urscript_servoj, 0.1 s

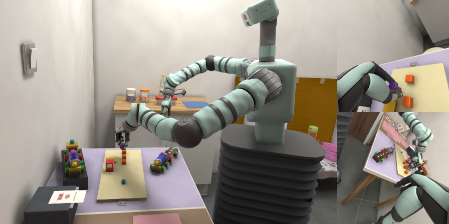R joints 83 62 -90 96 132 -47 -38, 489 -143 113, 0 -2 -100, 11 99 -2, 61, tips 13 -11 103, 13 89 104, 6 36 62. L joints 50 48 -46 89 66 -66 44, 583 198 61, 1 0 -100, -93 36 -1, 2, tips 13 -29 105, 13 -50 105, 6 -37 54. Torso joints 261. Base. Camera 145 1145 517, 24 -93 -27, -96 -26 5
servoj([1.4561, 1.0810, -1.5746, 1.6778, 2.3053, -0.8255, -0.6571]) # right
rq_move(62) # right
set_thumb([0.013, -0.011, 0.103]) # right
set_index([0.013, 0.089, 0.104]) # right
set_middle([0.006, 0.036, 0.062]) # right
servoj([0.8668, 0.8401, -0.8044, 1.5612, 1.1491, -1.1461, 0.7611]) # left
rq_move(249) # left
set_thumb([0.013, -0.029, 0.105]) # left
set_index([0.013, -0.050, 0.105]) # left
set_middle([0.006, -0.037, 0.054]) # left
set_torso([0.261])
set_base([0.000, 0.000, 0.0000])

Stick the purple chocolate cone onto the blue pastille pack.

servoj([1.4560, 1.0799, -1.5747, 1.6760, 2.3056, -0.8262, -0.6575]) # right
rq_move(63) # right
set_index([0.013, 0.088, 0.104]) # right
set_middle([0.006, 0.037, 0.061]) # right
servoj([0.7731, 0.9571, -0.7803, 1.7913, 1.1418, -1.1993, 0.8811]) # left
rq_move(254) # left
set_thumb([0.014, -0.036, 0.103]) # left
set_index([0.014, -0.043, 0.103]) # left
set_base([0.000, 0.000, -0.0001])
